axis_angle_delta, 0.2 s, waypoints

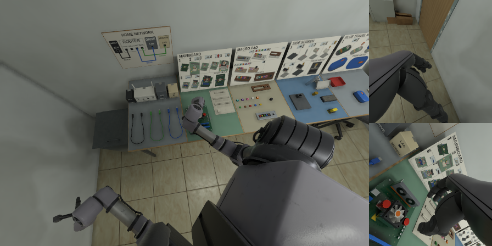R 345 -429 182, -28 -35 -89, 72 -69 4, 60, tips 15 9 124, 24 84 125, 5 85 125, -11 40 66, -27 38 59. L 500 404 216, 75 17 -65, 52 -75 41, 96, tips 15 12 123, 26 -105 124, 5 -106 125, -16 -106 122, -40 -102 103. Base. Camera 193 -45 925, 21 -29 -93, -81 -59 0

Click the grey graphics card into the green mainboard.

right position: -0.3 0.2 0.4; rotation: -0.16 0.95 -0.26 0.3; gripper: 6.0; thumb: 0.0 0.0 0.0; index: 0.0 0.0 0.0; middle: 0.0 0.0 0.0; ring: 0.0 0.0 0.0; little: 0.0 0.0 0.0
left position: 0.0 0.0 0.0
